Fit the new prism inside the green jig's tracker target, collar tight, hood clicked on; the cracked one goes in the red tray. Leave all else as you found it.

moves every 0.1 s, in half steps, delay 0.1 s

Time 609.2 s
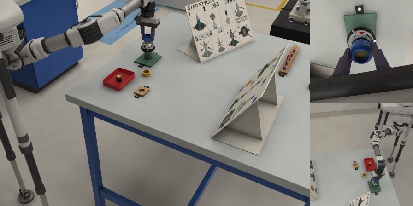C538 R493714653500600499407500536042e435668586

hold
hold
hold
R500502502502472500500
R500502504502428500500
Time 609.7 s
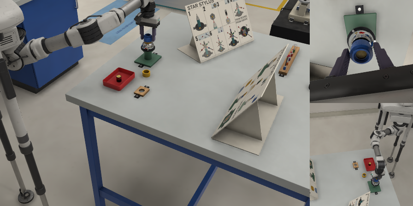C538 R493714653500600499406500534051e435668586

R500502504500398500500
R500500502500390500500
R500500500500388498500
R500500498500388498500
R498500498500390500500
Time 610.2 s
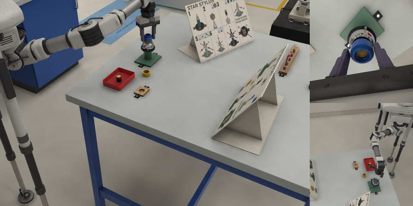C538 R493714654500600500417500445051e435670586

R500500498500390500500
R500500498500388498500
R500500500500388498500
R500500500500388500500
R500500500500390500500
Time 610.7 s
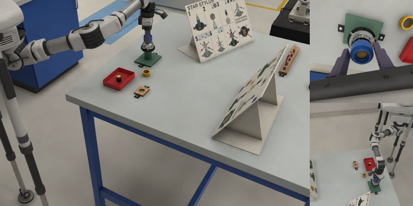C538 R493714653500600500503500400051e436672585

R500502500500390500500
R500500500500388500500
R500500500502388500500
R500500500502388498500
R500500500500388498500
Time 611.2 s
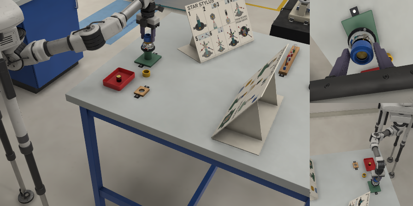C538 R493714653500600500587500450051e437674586

R500500500500390500500
R500500500500390500500
R500500500500388500500
R498500500500388498500
R500500500500388498500
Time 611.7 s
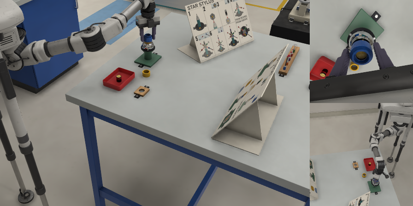C538 R493714653500600500588500548051e437676586

R500500500500390500500
R500500500500390500500
R500500500500388500500
R500500500500388500500
R500500500500388500500
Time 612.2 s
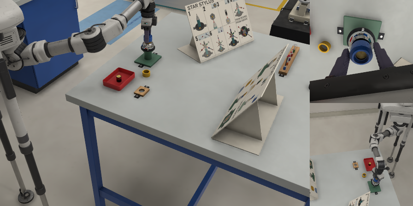C538 R493714653500600500505500600051e437677586

R500500500500390500500
R500500500500418500500
R500500500500460500500
hold
hold
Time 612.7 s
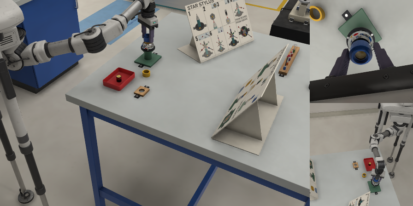C538 R493714653500600500440500580051e438678586

R500500500500502500460
R500500500500502500460
R500500500500500500460
hold
hold
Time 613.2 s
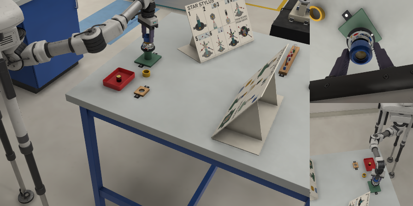C538 R493714653500600500441500581047e438678586

R498500502502500500460
R498500502502500500490
R498500500500528500490
R498500500500572500490
R498500502500602502500
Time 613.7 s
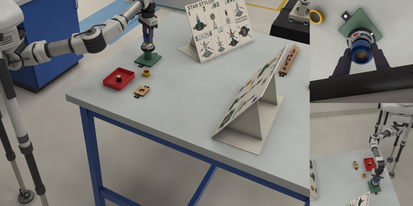C538 R493714653500600500453500588042e438678586

R498500502500612502500
R498500502500612502500e500502500
R498500502500612502500
R498500502500612502500
R498500502500612500500
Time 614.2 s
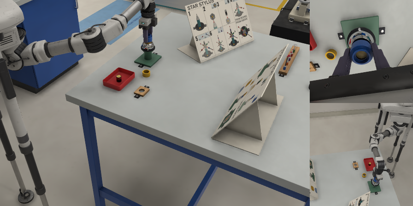C538 R493714653500600500541500591042e438677586

R498500502500612500500
R498500502500612502500
R498500502500612502500
R498500502500610502500
R498498502500610502500
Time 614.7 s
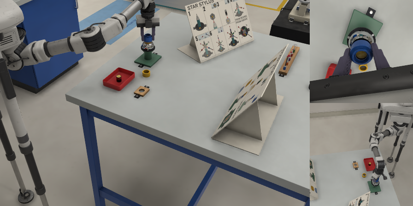C538 R493714653500600500600500503042e437676585

R498498502500612502500
R498498502500612502500
R498498502500612502500
R498498502502612502500
R498498502502612502500
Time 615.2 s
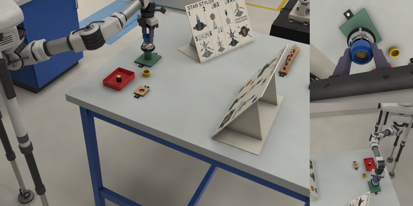C538 R493714653500600500555499417042e437674585

R498498502502612502500
R498498502502612502500
R498498502502612502500
R498498502502612502500
R498498502502612502500e500498502
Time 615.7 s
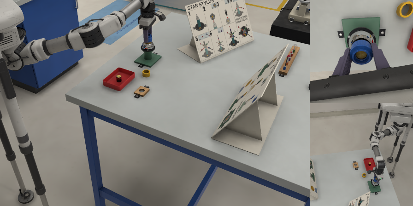C538 R493714653500600499457500410042e436671585

R498498502502612502500
R498498504502610500500
R498498502500610500500
R498498502500612502500
R500498502502612502500
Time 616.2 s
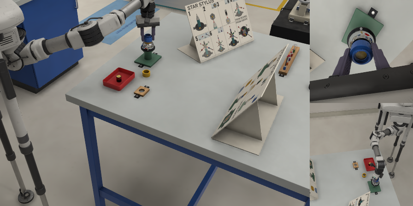C538 R493714653500600500401500489042e435670585

R500498504500582500500
R498498502500538500500
hold
hold
R498498504502500500510
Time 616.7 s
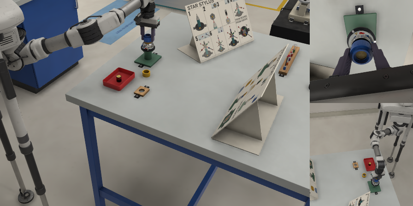C538 R493714653500600499407500536042e435668585

hold
hold
hold
R500498500
R502500498500472500500
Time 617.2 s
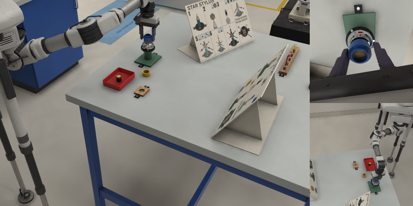C538 R492714654500600500407500536052e435668585

R502500498500428500500
R500502500500398500500
R500502500500390500500
R500500500500388498500
R500500500500388498500
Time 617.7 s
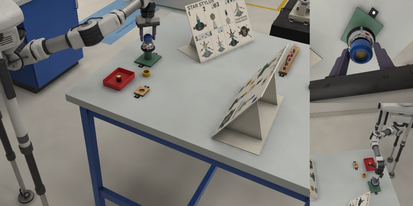C538 R493714653499600500407500463052e435670585

R500500498500388498500
R500500500500388500500
R500500500500390498500
R500500500500390498500
R500500500500388498500
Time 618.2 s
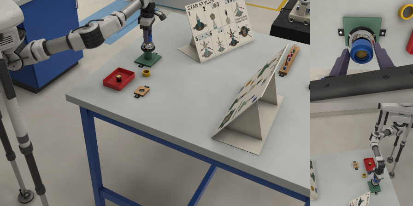C538 R493714653500600500483500402052e436672585

R500500500500388500500
R500502500500388500500
R500500500500390498500
R500500500500390498500
R500500500500388500500
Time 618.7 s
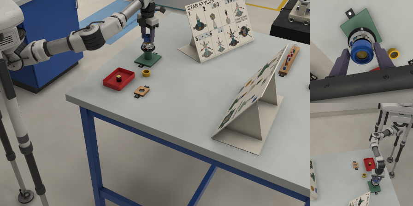C538 R493714653500600500575500434052e437674585

R500500500500388500500
R500500500500388498500
R500500500500388498500
R500500500500390500500
R500500500500390500500
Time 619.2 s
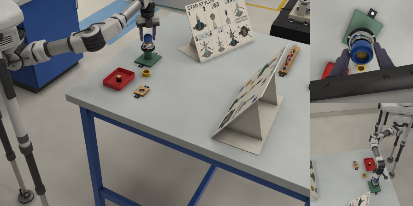C538 R493714653500600500596500529052e437676585

R500500500500388500500
R500500500500388500500
R500500500500388500500
R500502500500390498500
R500502500500390498500
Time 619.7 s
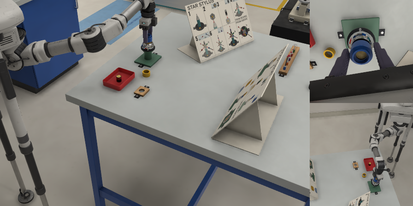C538 R493714653500600500525500597052e437677586

R500500500500388500500
R500500500500388500500
R500500500500418500500
R500500500500462500500
R500500500500490500500
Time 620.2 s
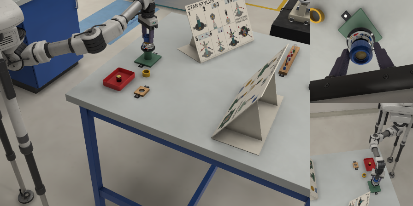C538 R493714653500600500442500582052e438678586

R500500500
R500500500500500500460
R500500500500500500460
R500500500500500500460
hold
R498500500500500500460
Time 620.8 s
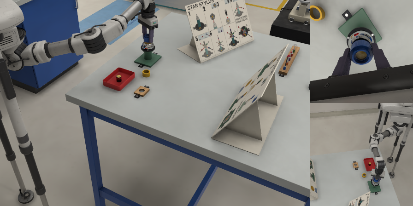C538 R493714653500600500441500581043e438678586

R498500502500500500490
R498500500500502500490
R498500502500528500490
R498500502500572502500
R498500502500602502500
R498500502500612502500
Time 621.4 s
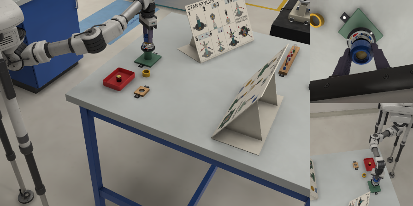C538 R493714653500600500461500592042e438678586

R498500502500612502500e500502500
R498498502500612502500
R498498502500612502500
R498498502500612500500
R498498502500610502500
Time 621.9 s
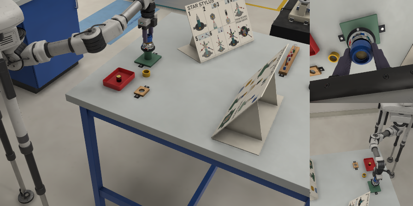C538 R493714653500600500559500581042e437677585

R498498502500610502500
R498498502500612502500
R498498502500612502500
R498498502500612502500
R498498502500612502500
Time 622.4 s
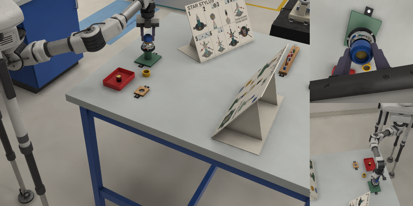C538 R493714653500600500600500493042e437676585

R498498502500610502500
R498498502502610502500
R498498502502612502500
R498498502502612502500
R498498502502612502500
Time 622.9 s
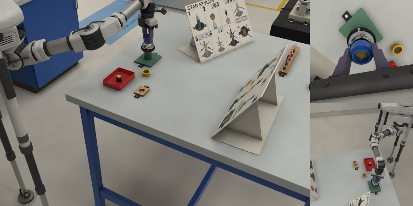C538 R493714653501600499546499411042e436674585

R498498502502612502500
R498498502502612502500e500500500
R498498502502610502500
R498498502502610502500
R498498502502612500500
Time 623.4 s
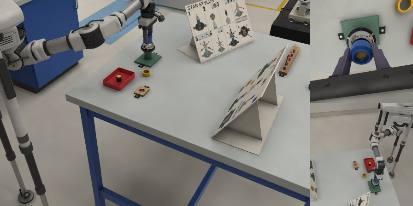C538 R493714653500600499448499414042e436672585

R498498502502612500500
R498498502502612500500
R500498502502610502500
R498498502502610502500
R498498502500584500500
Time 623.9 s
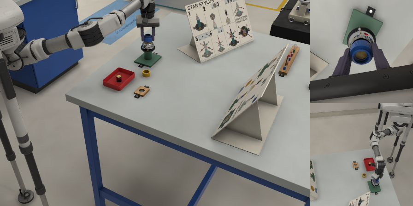C538 R493714653500600500400500499042e435670585

R498498502500540500500
hold
hold
R498498502500500500510
R498498502500500500509
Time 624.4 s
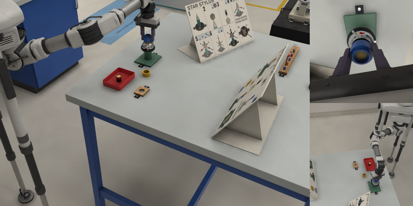C538 R493714653500600500407501536042e435668585

hold
hold
R500498500500498500500
R502500500
R502500500500490500500
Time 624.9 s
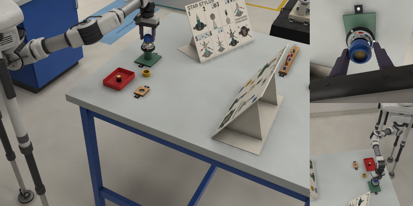C538 R492714653500600500407500536051e435668585

R500500500500450500500
R500500500500410500500
R500502498500392500500
R500500500500390500500
R500500500500388498500
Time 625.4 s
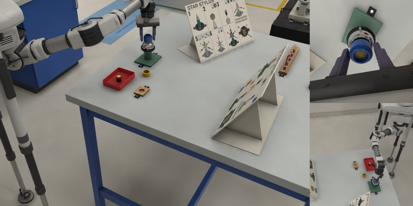C538 R493714653500600500404500473051e435670585

R500500500500388498500
R500500498500390500500
R500500500500390500500
R500502500500388498500
R500500500500388498500
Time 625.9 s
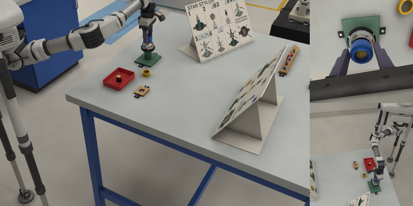C538 R493714653500600500473500404051e436672585

R500500500500388498500
R500500500500388500500
R500500500500390500500
R500500500500390500500
R500500500500388498500
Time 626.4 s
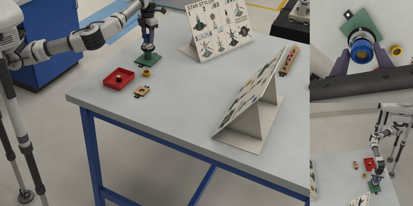C538 R493714653500600500568500426051e437674585

R500500500502388498500
R500500500500388500500
R500502500500390500500
R500502500500390500500
R500500498500388498500
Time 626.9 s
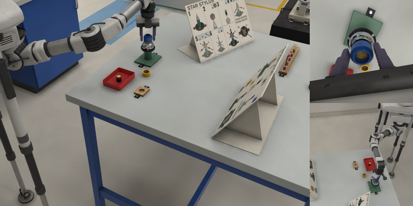C538 R493714653500600500598500519051e437676585

R500498500500388498500
R500500500500388500500
R500500500500388500500
R500500500500390500500
R500500500500390500500
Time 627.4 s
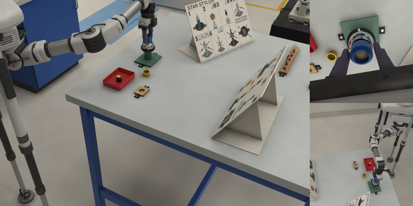C538 R493714653500600500535500594051e437677585

R500502502500388500500
R500502500502388498500
R500500500502400498500
R500498500500438500500
hold
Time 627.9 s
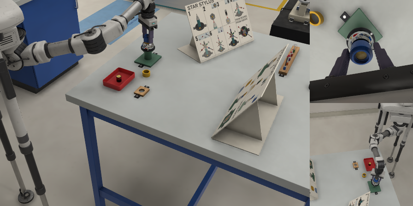C538 R493714653500600501444499583051e438678585

R500500500
hold
R500500498500500498460
R500500500500500500460
R500500500500500500460
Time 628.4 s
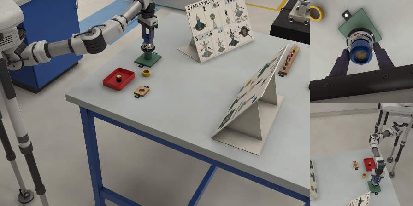C538 R493714653500600500441500581051e438678585

hold
R498500502500500500460
R498500502500500500490
R498500502500510500490
R500500502500550500490
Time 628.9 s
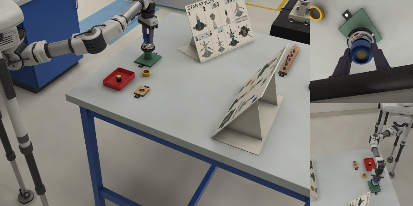C538 R493714653500600500441500581042e438678585

R500500502500590502500
R500500502500608502500
R498500502500612500500e500502498
R498500502500612500500
R498500502500612502500
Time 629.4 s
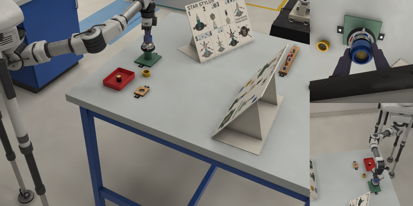C538 R493714653500600500522500598042e438678585

R498500502502612502500
R498500500502610502500
R498500500500610502500
R498500502500612502500
R498500502500612502500
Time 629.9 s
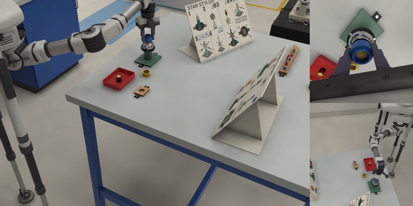C538 R493714653500600500594500533042e437677585

R498500502500612502500
R498500500500612502500
R498500500500610502500
R498500502502610502500
R498500502502612502500
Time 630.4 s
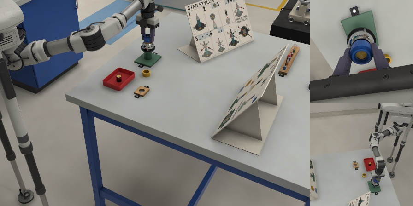C538 R493714653501600500578499437042e437675585

R498500502502612502500
R498500502502612502500
R498500502502612502500
R498500502502610502500
R498500502502610502500
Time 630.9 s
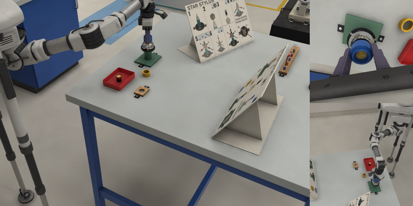C538 R493714653501600499486499401042e436673585

R498498502502612502500e500500500
R498498502502612502500
R498498502502612502500
R498498502502612500500
R498498504502610500500
